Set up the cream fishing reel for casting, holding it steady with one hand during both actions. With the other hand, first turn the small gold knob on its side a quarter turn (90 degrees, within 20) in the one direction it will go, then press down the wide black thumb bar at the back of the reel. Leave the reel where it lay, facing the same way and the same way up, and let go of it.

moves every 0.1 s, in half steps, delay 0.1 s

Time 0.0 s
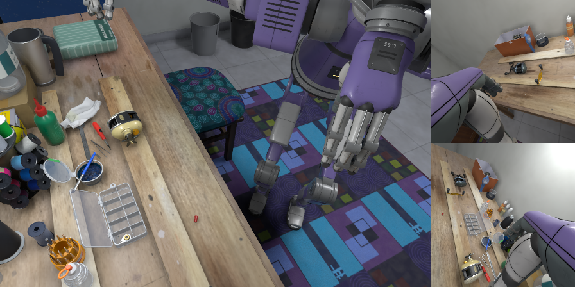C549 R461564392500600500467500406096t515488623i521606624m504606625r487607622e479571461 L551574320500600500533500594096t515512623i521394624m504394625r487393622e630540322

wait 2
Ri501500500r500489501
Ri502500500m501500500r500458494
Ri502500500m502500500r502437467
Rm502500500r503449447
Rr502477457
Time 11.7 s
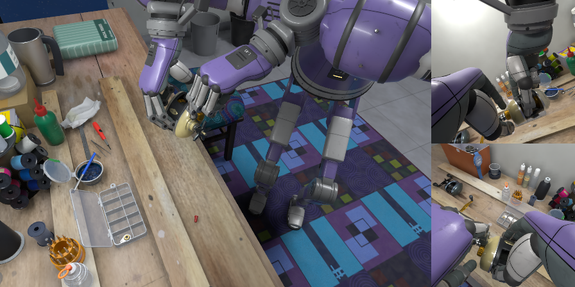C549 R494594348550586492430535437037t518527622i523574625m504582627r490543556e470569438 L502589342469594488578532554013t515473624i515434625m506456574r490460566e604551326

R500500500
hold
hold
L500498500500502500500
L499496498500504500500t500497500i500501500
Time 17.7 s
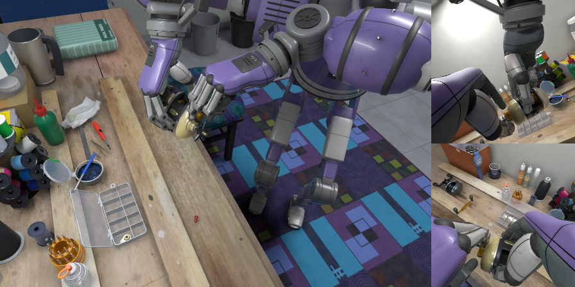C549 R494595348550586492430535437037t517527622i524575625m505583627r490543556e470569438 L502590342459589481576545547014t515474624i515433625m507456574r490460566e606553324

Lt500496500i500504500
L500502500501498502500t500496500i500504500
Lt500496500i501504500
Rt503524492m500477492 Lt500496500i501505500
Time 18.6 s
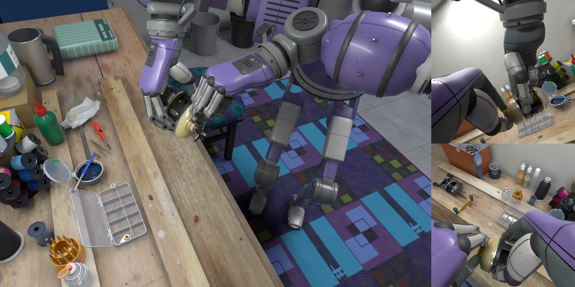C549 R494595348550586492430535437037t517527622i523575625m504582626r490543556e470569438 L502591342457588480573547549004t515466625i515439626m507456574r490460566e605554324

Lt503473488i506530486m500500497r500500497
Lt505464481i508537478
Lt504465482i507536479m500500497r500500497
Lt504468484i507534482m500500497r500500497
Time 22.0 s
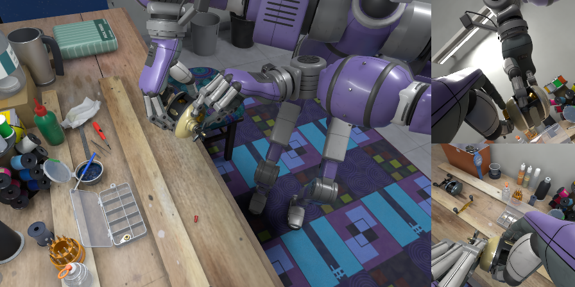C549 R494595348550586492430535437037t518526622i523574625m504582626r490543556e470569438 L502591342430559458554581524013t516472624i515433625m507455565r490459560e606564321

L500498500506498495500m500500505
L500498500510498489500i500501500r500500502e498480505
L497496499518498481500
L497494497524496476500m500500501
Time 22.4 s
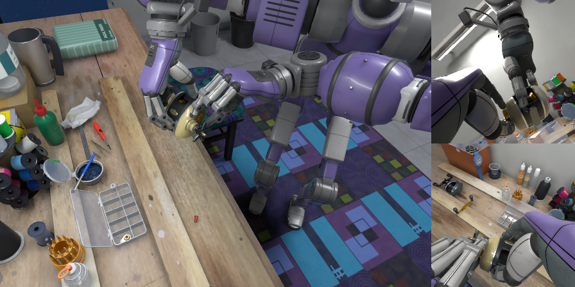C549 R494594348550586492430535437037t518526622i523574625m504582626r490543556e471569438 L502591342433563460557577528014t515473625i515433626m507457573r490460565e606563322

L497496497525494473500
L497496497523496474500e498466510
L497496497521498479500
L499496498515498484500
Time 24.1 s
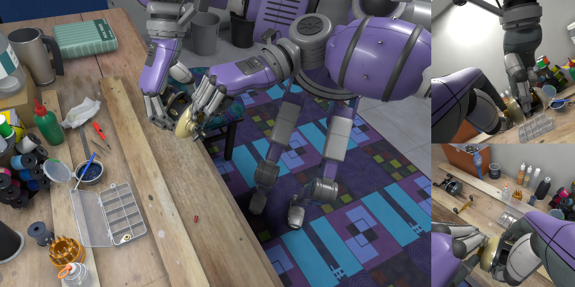C549 R494595348550586492430535437037t518526622i524575625m504582626r490543556e471569438 L502590342453586479574551543004t515467625i515439626m507457574r490460566e607554323

Lt501491497i501507498
Lt502475490i503520491m500500498r500500498
Lt504463482i506531483m500500497r500500497
Lt504461480i507534480m500500497
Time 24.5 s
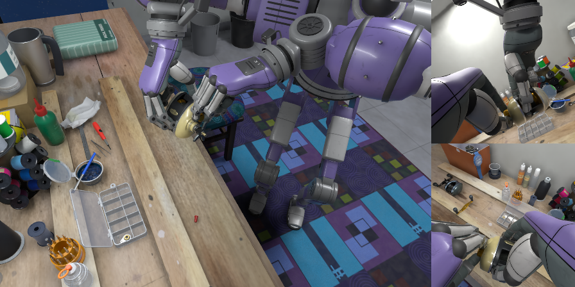C549 R494595348550586492430535437037t518526622i524575625m504582626r490543556e471569438 L502590342453586479574551544002t516466624i516441625m507457573r490460565e607554323

L500500500m500500497r500500497
Lm500500497r500500497
Lm500500497
Lm500500497r500500497
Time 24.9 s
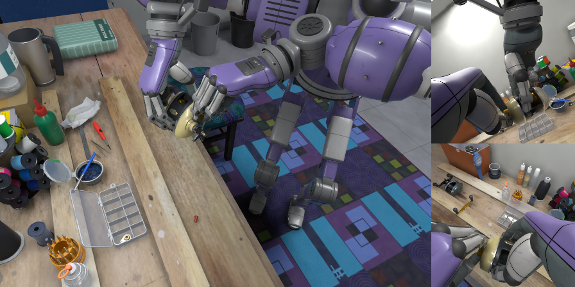C549 R494594348550586492430535437037t518526622i524575625m504582626r490543556e471569438 L502590342453586479574551544000t516464624i516442625m507456569r490460561e607554323

hold
L500498500m500500497r500499497
L501498502498500501500
L503500503488502512500m500500497r500499498
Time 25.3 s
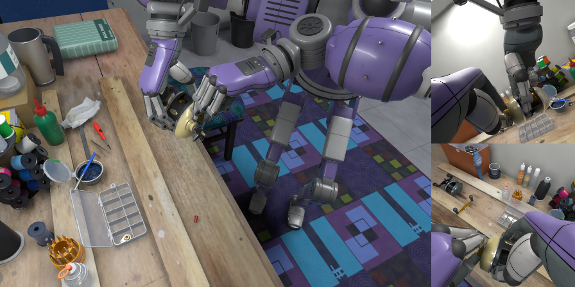C549 R494594348550586492430535437037t518526622i524575625m504582626r490543556e471569438 L502590342453586479574551544000t516464624i516442625m507456566r490459558e607554323

Rt501525493 L504502505480504523500
Re502500499 L506504504476506529500e507532490
L503504503474506530500t504464481i507535480m500499499r500499499
L504504505472506530500
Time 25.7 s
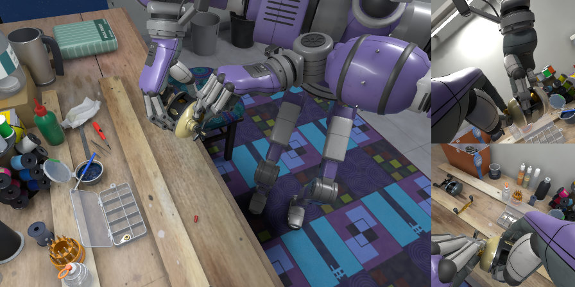C549 R494594348550586492430535437037t518526622i524574625m504582626r490543556e471569438 L503590342439573468565569533000t516463624i516441625m507456563r490458556e608559321

Rt502526492i499486498m501477492 L504504505474506530500
L503506503475506531500e500542496
L503506503475506531500
L503506503474504530500
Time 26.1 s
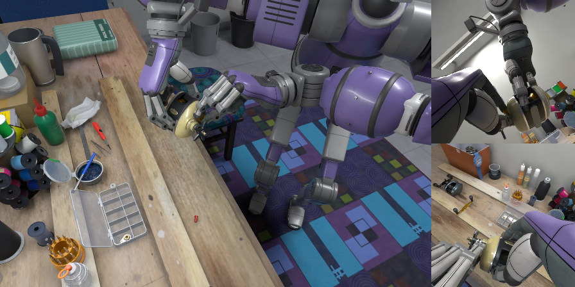C549 R494594348550586492430534437037t518526622i524574625m505582626r490543556e471569438 L503591342426554460551584518000t516463624i516441625m507455563r490457556e609568320

L503506503475504527500
L501502502484504518500
L501500502
hold
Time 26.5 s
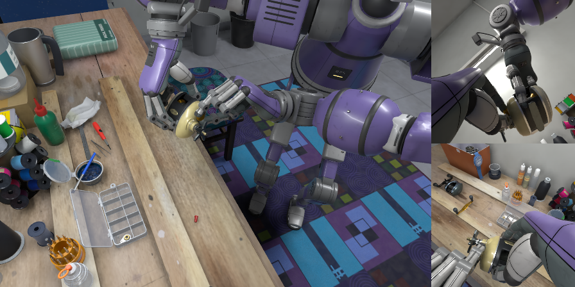C549 R494594348550586492430534437037t518526622i524574625m505582626r490543556e471569438 L503591342416532455535594502000t516463624i516441625m507455563r490457556e609576320

hold
L500500500494500505500e495500503
L500502500489502509500e495504503
L500502500488502512500t503465482i508536479r500499500
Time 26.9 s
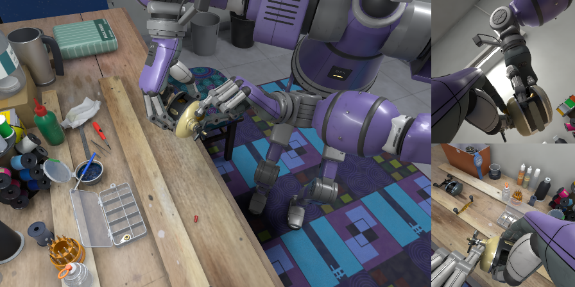C549 R494594348550586492430534437037t518526622i524574625m505582626r490543556e471569438 L503591342416529455533595499000t516463624i516441625m507455563r490457556e608576320

L500502500491502513500
hold
hold
L501500502498500501500
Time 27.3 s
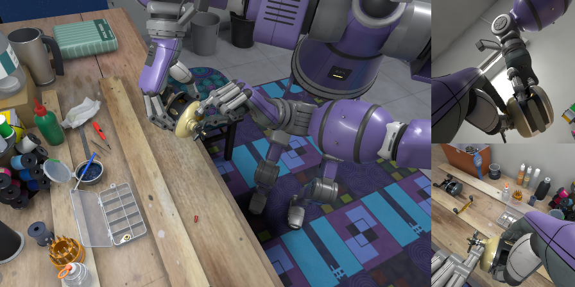C549 R494594348550586492430535437037t518526622i524574625m505582626r490543556e471569438 L503591342414521454526596494000t516463624i516441625m507455563r490457556e608579320

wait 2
Lt502473488i506529486
Lt500490497i502510497
Rt503525493i498487498 Lt500501500i500499500
Lt500501500i500499500
Lt500502500i499499500
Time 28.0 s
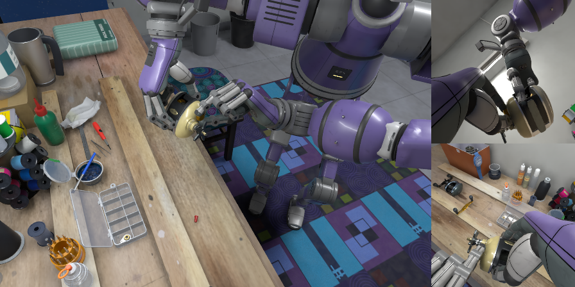C549 R494594348550586492430535437037t518526622i524574625m505582626r490543556e471569438 L503591343414521454526596494002t516464624i516439626m507455563r490456556e608579320

Li500498500
Lt501506499i500495499m500500502r500501502
Lt500508500i500494500m500502504r500501505
Li500497500m500501507r500501505
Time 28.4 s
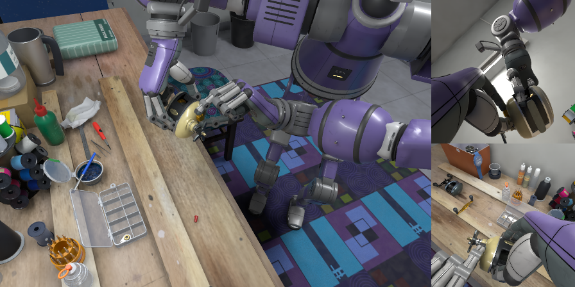C549 R494594348550586492430535437037t518526623i524575625m504582626r490543556e471569438 L503591343414520454526596493006t515467624i515437626m507455563r490457556e608579320

Lt499503501m499500504r500501505
Lm499500505r500501505
L499498498505500496500m499500505r500501504
L498498496510498489500t500499500r500501503
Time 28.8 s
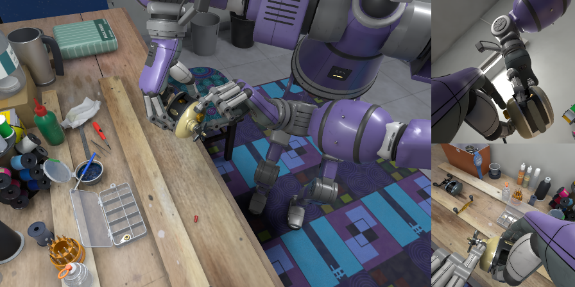C549 R494595348550586492430535437037t518526623i524575625m504582626r490543556e471569438 L503591343414520454526596493014t515474625i515433626m506457569r490458563e608579320

L499496498516496482500e505474496
L497494499520496476500r500501501
L497492499523496474500
L497494499523496474500
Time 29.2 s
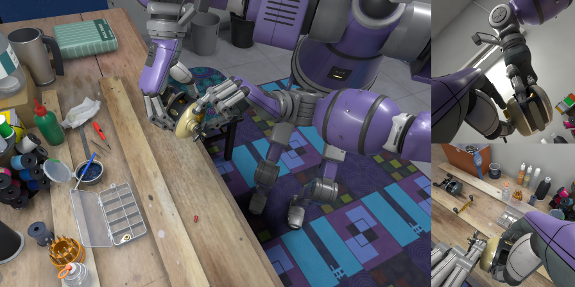C549 R494595348550586492430535437037t518526623i524575625m504582626r490543556e470569438 L502591342418536455538592504014t515473625i516433626m506457573r490460566e608575320

L498494501523496474500m500500501e501458502
L497494499523496474500
L497494499523496474500
L497496497521496475500
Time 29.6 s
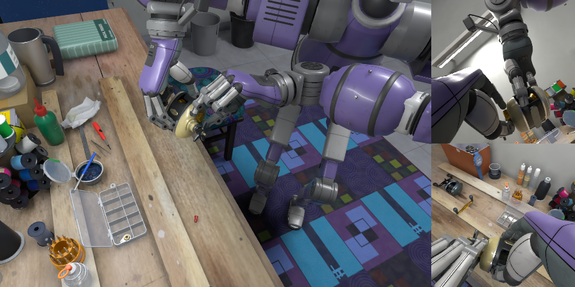C549 R494594348550586492430535437037t518526623i524575625m504582626r490543556e470569438 L502591342427555460552583519013t515473625i516433626m506457574r490460566e609567320

L497496497521496475500e499456507
L497496497523496474500
L497496497523496474500
L497496497521496475500
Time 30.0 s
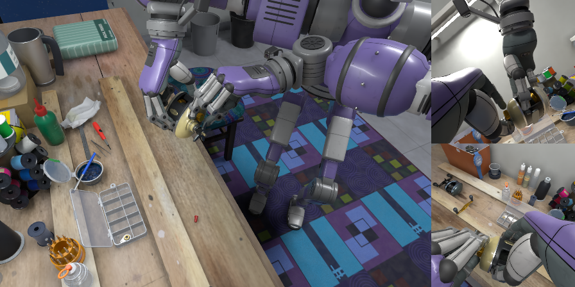C549 R494594348550586492430535437037t518526623i524575625m504582626r490543556e471569438 L502590342440574469566567534013t515473625i516433626m506457574r490460566e608558321

L499498498519496478500
L499498498513498485500
L500498500507498492500
L500498500
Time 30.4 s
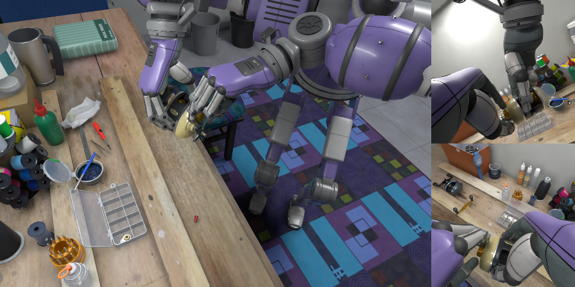C549 R494595348550586492430535437037t518526623i524575625m504582626r490543556e471569438 L502590342455587481575548545013t515473625i516433626m506457574r490460566e607554323

hold
hold
L500500500
L500500500500498500500t500496500i500503500
Lt500494500i500506500
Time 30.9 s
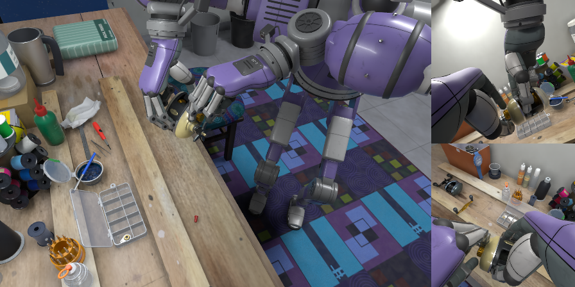C549 R494595348550586492430535437037t518526623i524575625m504582626r490543556e471569438 L502590342456588482575547546013t515473625i516433626m506457574r490460566e607553323

L501498502500498500500
Lt500495500i500506500
L500500500t500495500i501506500
Lt500497500i501506500
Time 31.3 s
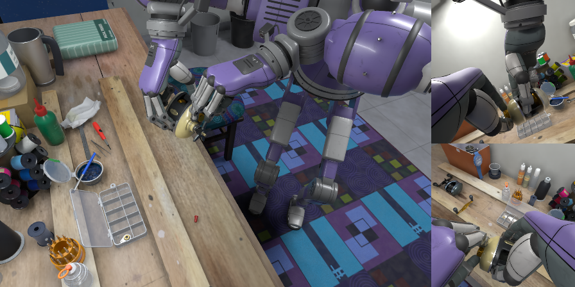C549 R494595348550586492430535437037t518526623i524575625m504582626r490543556e471569438 L502590342457588481575547547005t515468625i516439626m506457574r490460566e607553324

Lt501486495i502514495m500500499r500500499
Lt503472488i505527487m500500497r500500497
Lt505462480i508536478
Li508535479m500500497r500500497
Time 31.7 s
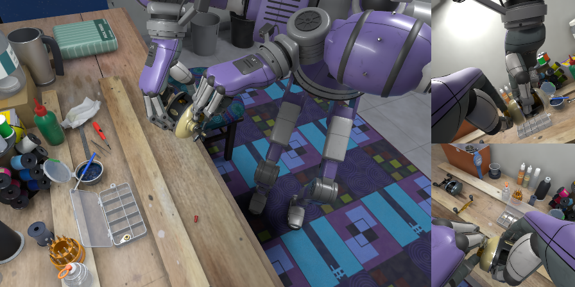C549 R494595348550586492430535437037t518526623i524575625m504582626r490543556e471569438 L502590342457588481575547547002t515466625i516442626m506457574r490460565e607553324

Lt505461480i508536479m500500497r500500497
Lm500500497
Lm500500497r500500497
hold
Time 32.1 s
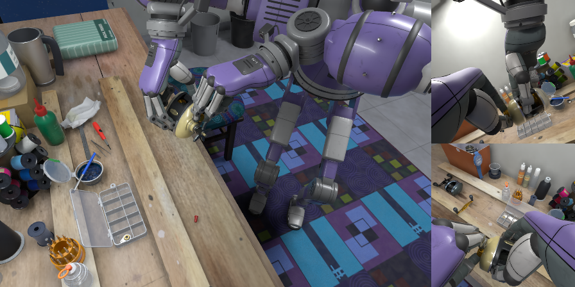C549 R494595348550586492431535437037t518526623i524575625m504582626r490543556e471569438 L502590342457588481575547547001t516465625i516443625m506456570r490460561e607553324

L501498502m500500497r500499497
L501498502498500501500
L503500503489502509500m500500497r500499498e504500498
L506504504480504523500
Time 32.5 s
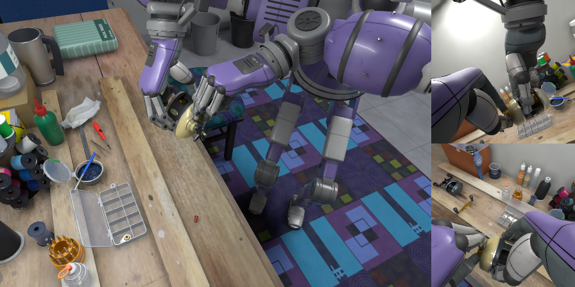C549 R494594348550586492431535437037t518526623i524575625m504582626r490543556e471569438 L502590342456588481574547547001t516465625i516443625m506456567r490459558e607553324

L506504504476506529500t504462480m500500497r500499499
Rt501526492i498486497m501477491 L506504504474504530500
Re498500501 L504504505473504528500e501534493
L503504503473506528500t503465481i508538477m500499499r500499499
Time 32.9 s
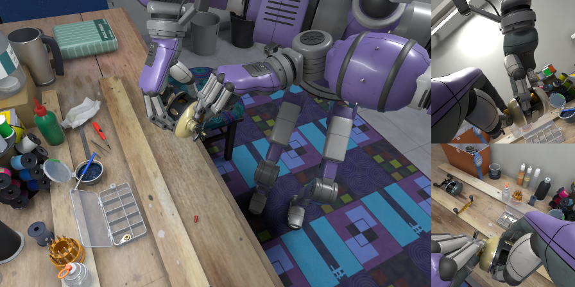C549 R494594348550586492430535437037t518526623i524575625m504582626r490543556e471569438 L503590342441574468565567535000t516463624i516441626m506456564r490458556e608559322

Rt502527491m501476491 L503504503474506530500
Rt502528491i499486498 L503506503474504530500e499540494
L503506503474504530500
L503504503474506530500e496534500
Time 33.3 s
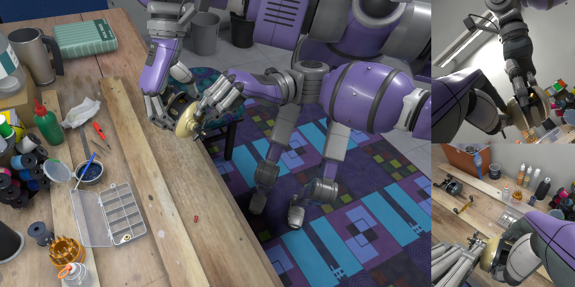C549 R494594348550586492430534437037t518526622i524574625m504582626r490543556e470569438 L503591342426553458550585518000t516463624i516441626m506455563r490457556e608567320

L503504501475506527500
L501504502478504523500t503466483i508539477
L501504502482502519500
L501502502487502515500
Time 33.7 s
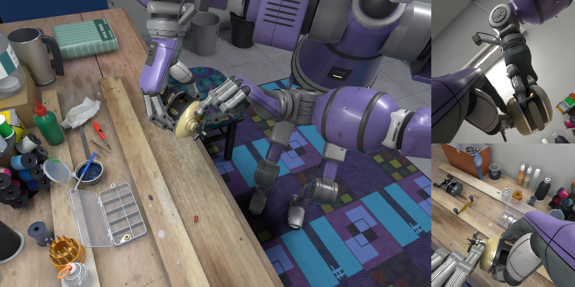C549 R494594348550586492430534437037t518526622i524574625m505582626r490543556e471570438 L503591342417530453533594501000t516462623i516440626m506455563r490457556e607574320

Rt502527492 L500500500493502508500
L500500500i508540476
hold
hold
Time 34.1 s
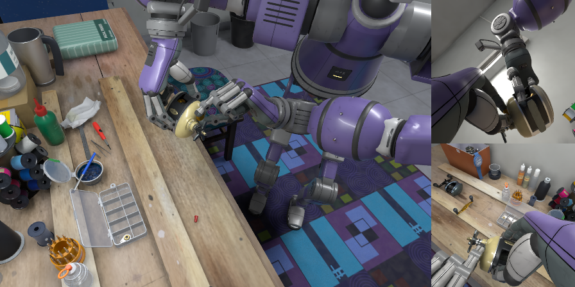C549 R494594348550586492430535437037t518526623i524574625m505582626r490543556e471570438 L503591342415521453527596495000t516463624i516441626m506455563r490457556e606577321

Lt501482493i504522491
Lt500501500i499500500
Li499499500
Lt498501500i496499500
Lt500501499i499498499
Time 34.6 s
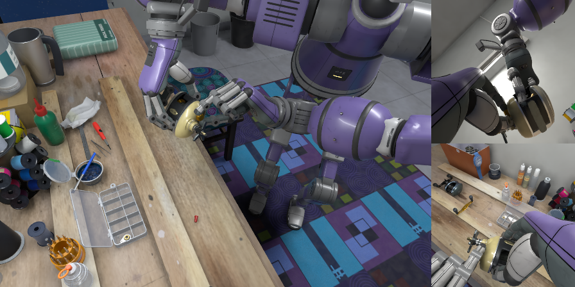C549 R494594348550586492430535437037t518526622i524574625m505582626r490543556e471570438 L503591343414521453527596495004t517466624i517439627m506455563r490457556e606577321

Lt500502499i499498499
Lt499508500i498493499m500501504r500501504
Lt499508501i499495500r500501505
Lt499505501m500501508r500501506
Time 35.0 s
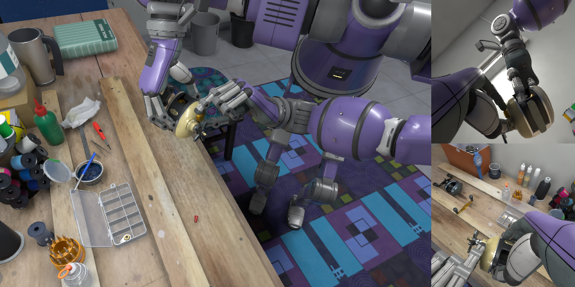C549 R494595348550586492430535437037t518526623i524574625m505582626r490543556e470569437 L503591343414521453527596495011t516470624i515434626m506456565r490458558e606577321

Lm500500505r500501505
L500500500501500497500m500500504r500501505
L499498498506498493500m500500502r500501504e500486500
L499496498514498487500m500500502
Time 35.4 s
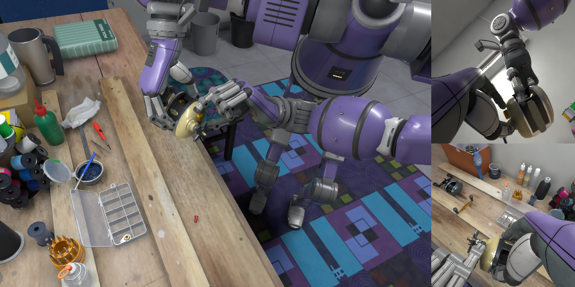C549 R494595348550586492430535437037t518526623i524574625m505582626r490543556e470569437 L503591342415523453528596495015t515474624i515432626m506457571r490459564e606577321

L497494499518496481500m500500502
L497494499520496477500m500500502
L499494498521496475500m500500502e503466501
L500494500521496475500
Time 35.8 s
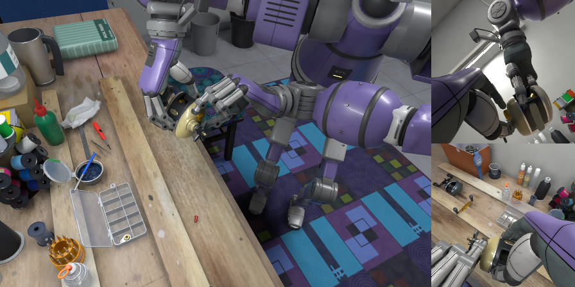C549 R494595348550586492430535437037t518526623i524574625m505582626r490543556e470569438 L503591342421541455542590509014t515474625i515432626m506457573r490460566e607572320

L497494499522496477500
L497496499522496477500e500462504
L497496497521496475500
Rt503526492 L497496499521496475500
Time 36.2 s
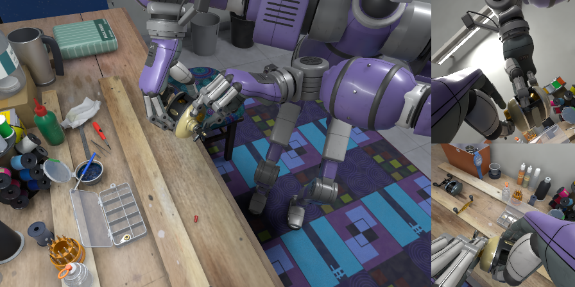C549 R494595348550586492430535437037t518526623i524574625m505582626r490543556e470569438 L502591342429559460554581523014t515474625i515432626m506457574r490460566e608565321

L497494499522496477500
L497494497521496479500
L499498498515498484500
L499498498510498489500
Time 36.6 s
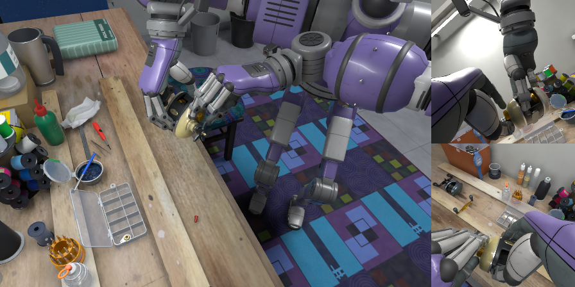C549 R494595348550586492430535437037t518526623i524574625m505582626r490543556e470569438 L502590342443577470567564537014t515474625i515432626m506457574r490460566e608558322

hold
L500500500
Le499492503
hold
